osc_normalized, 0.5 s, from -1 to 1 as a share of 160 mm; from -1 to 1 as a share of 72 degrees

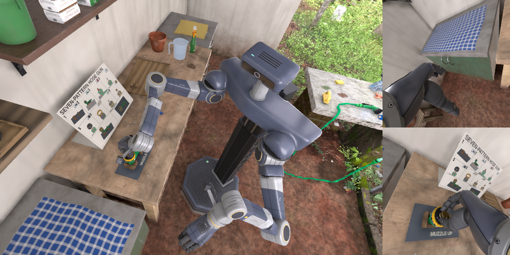R 585 -176 136, 0 0 -100, 36 -93 0, 14, tips 15 31 124, 24 60 125, 6 61 125, -10 43 56, -22 42 51. L 491 277 172, 0 0 -100, -100 0 0, 96, tips 15 12 123, 21 -106 124, 4 -106 125, -13 -107 122, -28 -104 102. Base. Camera 631 313 982, -39 -45 -80, -84 53 11

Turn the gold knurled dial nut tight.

[-0.005, -0.002, 0.002, -0.004, 0.003, -0.012, 0.39, -0.002, -0.077, 0.007, 0.005, 0.079, 0.005, 0.001, 0.070, 0.004, 0.001, -0.001, 0.015, -0.004, -0.001, 0.013, -0.002, -0.002, 0.002, 0.000, 0.000, 0.000, -1.00, 0.000, 0.000, 0.000, 0.000, 0.000, 0.000, 0.000, 0.000, 0.000, 0.000, 0.000, 0.000, 0.000, 0.000, 0.000, 0.000, 0.000, 0.000]
